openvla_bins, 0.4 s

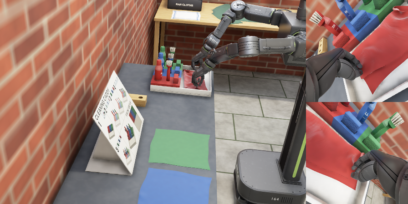R 281 -205 2284, 9 87 48, -99 1 15, 4, tips 13 30 104, 20 47 105, 5 47 105, -8 34 55, -18 32 50. L 265 -102 2105, 9 87 49, 99 -2 -15, 2, tips 13 -32 104, 20 -46 105, 5 -47 105, -8 -34 55, -18 -32 50. Base. Camera 996, 4 -87 -50

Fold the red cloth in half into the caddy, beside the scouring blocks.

128 136 132 128 129 127 12 128 124 130 128 130 129 128 131 129 128 128 129 128 128 128 128 135 132 128 128 128 2 127 129 129 128 127 129 128 127 128 128 128 129 128 128 128 128 128 128
